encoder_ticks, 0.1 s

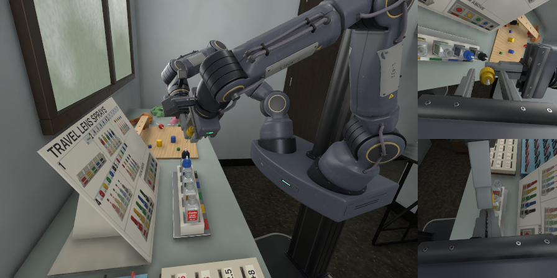R joints 28 44 54 91 -11 52 -70, 503 -27 198, 0 73 -68, 100 0 0, 2. L joints -29 34 -26 89 45 64 -15, 502 4 220, 0 -71 -70, 0 -70 71, 43. Torso joints 529. Base. Camera 678 508 410, -38 -85 -37, -92 39 6
2366,2552,2663,3082,1928,2640,1253,2,1718,2440,1752,3056,2558,2779,1883,43,529,0,0,2048

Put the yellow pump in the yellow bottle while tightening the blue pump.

2366,2552,2663,3082,1928,2640,1253,0,1723,2444,1755,3055,2563,2780,1880,43,529,0,0,2048
